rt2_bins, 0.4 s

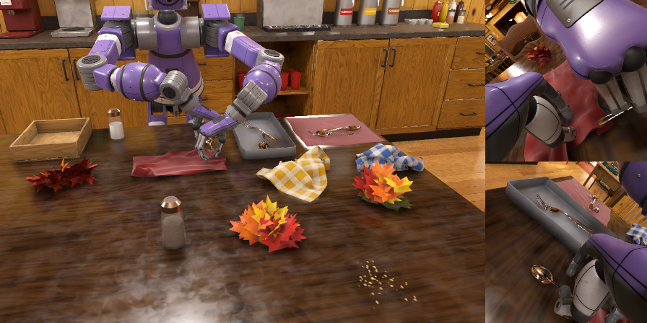R 512 109 773, 0 0 -100, -12 99 0, 8, tips 17 30 106, 18 64 108, 6 43 74, -10 40 66. L 615 101 767, 1 -13 -99, -10 99 -13, 12, tips 15 -33 124, 21 -60 126, 4 -60 125, -13 -61 121. Base. Camera 1669 21 1258, -89 15 -44, 17 99 0

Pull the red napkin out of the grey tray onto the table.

0 128 128 121 129 126 126 233 128 128 128 128 128 128 128 128 128 128 128 128 128 128 128 128 128 128 222 128 128 128 128 128 128 128 128 128 128 128 128 128 128 128
